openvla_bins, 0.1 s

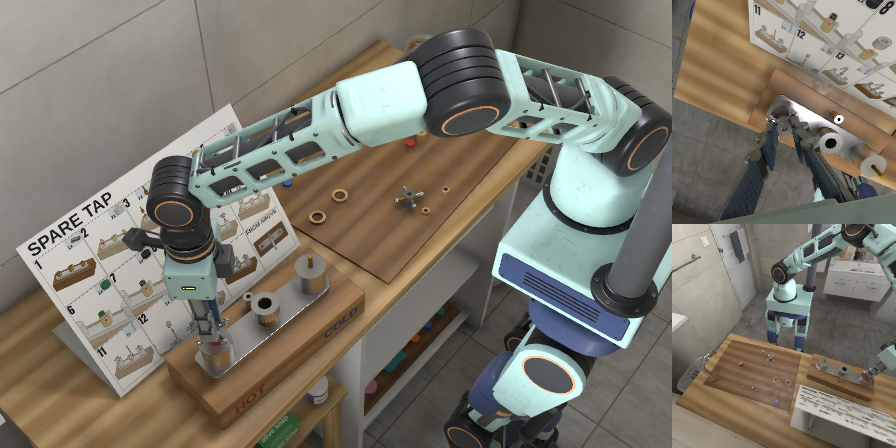R -185 143 1126, 1 64 77, 1 -77 64, 22. Base. Camera 1126, -1 -65 -76

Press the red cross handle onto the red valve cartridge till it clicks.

128 130 131 128 128 128 20 128 128 128
